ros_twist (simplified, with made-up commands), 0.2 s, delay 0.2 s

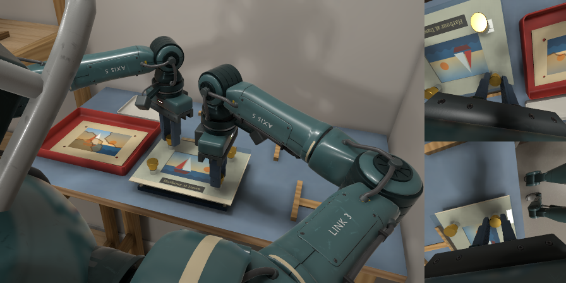R 464 -120 67, 0 -1 -100, -100 2 0, 24. L 566 29 66, 0 0 -100, 46 89 0, 24. Base. Camera -81 -269 546, 79 24 -57, 30 -95 2

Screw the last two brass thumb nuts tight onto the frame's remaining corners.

right_twist: {linear: {x: 0.000, y: 0.000, z: 0.000}, angular: {x: 0.00, y: 0.00, z: -0.04}}
right_gripper: {position: 0.019}
left_twist: {linear: {x: 0.000, y: 0.000, z: 0.000}, angular: {x: 0.01, y: 0.01, z: -0.02}}
left_gripper: {position: 0.019}
cmd_vel: {linear: {x: 0.000, y: 0.000}, angular: {z: 0.00}}
